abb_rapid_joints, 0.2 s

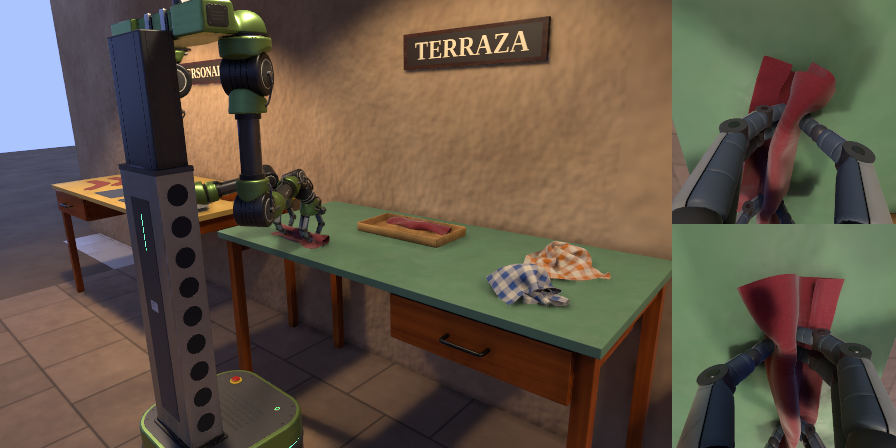R joints -31 -10 109 -21 -65 -147, 425 -59 823, 0 0 -100, -100 0 0, 19, tips 0 -19 145, 12 19 146, -12 15 146. L joints -24 -13 112 -20 -65 -149, 423 107 823, 0 1 -100, 100 8 0, 14, tips 0 24 146, 12 -3 147, -12 -11 147. Torso joints 660. Base. Camera -742 -1417 1355, 67 70 -26, 72 -70 -4
T_ROB_R: MoveAbsJ [-30.6,-9.8,109.5,-20.9,-65.3,-146.7], vmax, fine, tool0;
T_ROB_R: g_MoveTo 18.8;
T_ROB_R: Set_thumb [0.0,-18.7,144.6];
T_ROB_R: Set_index [11.5,18.9,146.1];
T_ROB_R: Set_middle [-11.5,15.5,146.1];
T_ROB_L: MoveAbsJ [-24.1,-12.9,112.3,-20.3,-64.5,-148.6], vmax, fine, tool0;
T_ROB_L: g_MoveTo 14.3;
T_ROB_L: Set_thumb [0.0,24.3,145.8];
T_ROB_L: Set_index [11.5,-3.4,147.2];
T_ROB_L: Set_middle [-11.5,-10.7,147.3];
Set_torso [659.8];
Set_base [0.0,0.0,0.0];

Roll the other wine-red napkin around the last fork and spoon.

T_ROB_R: MoveAbsJ [-30.6,-9.6,111.5,-20.6,-67.3,-147.5], vmax, fine, tool0;
T_ROB_R: g_MoveTo 10.1;
T_ROB_R: Set_thumb [0.0,-13.7,143.5];
T_ROB_R: Set_index [11.5,14.9,145.2];
T_ROB_R: Set_middle [-11.5,10.5,145.1];
T_ROB_L: MoveAbsJ [-24.1,-12.8,114.4,-20.0,-66.5,-149.4], vmax, fine, tool0;
T_ROB_L: g_MoveTo 0.5;
T_ROB_L: Set_thumb [0.0,12.2,141.8];
T_ROB_L: Set_index [11.5,3.7,143.1];
T_ROB_L: Set_middle [-11.5,0.3,143.3];
Set_base [0.0,0.1,0.0];
